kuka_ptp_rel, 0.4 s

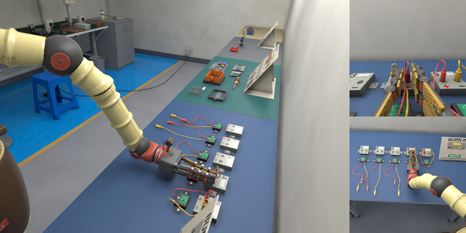R joints -43 44 49 63 -134 66 -18, 739 412 51, 99 3 -11, 3 -100 2, 20. Torso joints 204. Base. Camera 843 -212 639, -32 80 -50, 92 39 5

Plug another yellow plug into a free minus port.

PTP_REL {A1 -0.53, A2 -4.00, A3 0.49, A4 3.46, A5 1.47, A6 -2.81, A7 0.26}
